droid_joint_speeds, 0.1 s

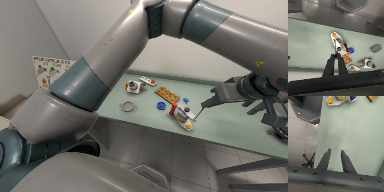R joints 122 47 -125 102 -71 76 -59, 602 -317 171, 0 1 -100, 97 26 0, 38. L joints 114 -5 -92 107 -83 98 -39, 471 -102 236, 34 21 -91, -52 86 0, 12. Torso joints 658. Base. Head 25 47. Camera 128 32 563, 62 29 -73, 43 -90 0

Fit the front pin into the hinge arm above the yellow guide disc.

[0.00, 0.00, 0.00, 0.00, 0.00, 0.00, 0.00, 0.70, -0.04, -0.01, -0.04, 0.00, -0.05, -0.02, 0.01, 1.00, 0.000, 0.000, 0.000, 0.00, 0.00, 0.00]
